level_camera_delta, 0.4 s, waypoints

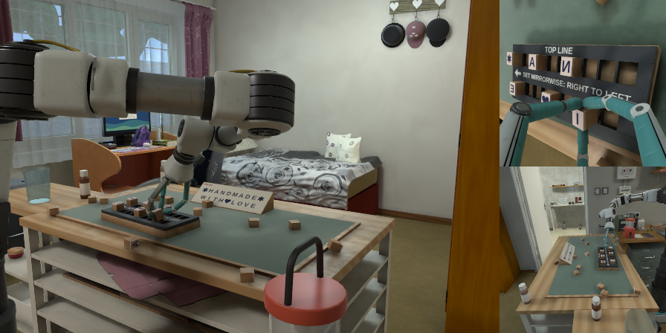R -256 328 1160, -40 81 42, 32 56 -77, 20, tips 0 -6 200, 6 3 200, -31 18 202. Base. Camera 398, 0 17 99, 100 0 0

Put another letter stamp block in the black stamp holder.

R500507499500500517485t500501500i498500499m502499499
